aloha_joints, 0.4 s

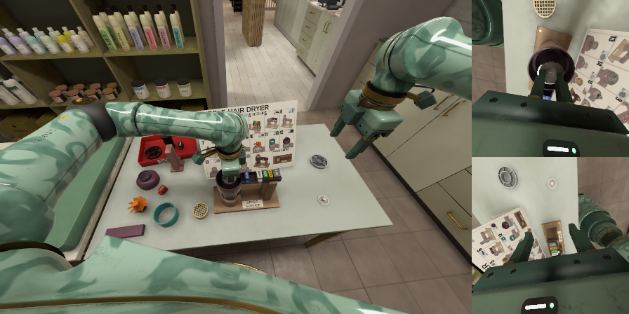R joints 100 44 -88 104 135 -117 -10, 461 -203 334, -1 1 -100, -95 -32 0, 70. L joints 80 30 -92 113 108 -105 45, 387 91 187, 0 0 -100, 95 32 0, 20. Torso joints 391. Base. Head 12 52. Camera 122 16 640, 60 13 -79, 21 -98 0
[1.400, 0.526, -1.598, 1.970, 1.881, -1.829, 0.791, 0.19, 1.747, 0.770, -1.529, 1.809, 2.353, -2.034, -0.174, 0.64, 0.391, 0.000, 0.000, 0.000, 0.210, 0.908]

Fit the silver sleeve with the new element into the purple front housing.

[1.273, 0.518, -1.589, 1.911, 1.742, -1.782, 0.725, 0.00, 1.742, 0.770, -1.529, 1.808, 2.347, -2.031, -0.176, 0.64, 0.392, 0.000, 0.000, 0.000, 0.208, 0.907]
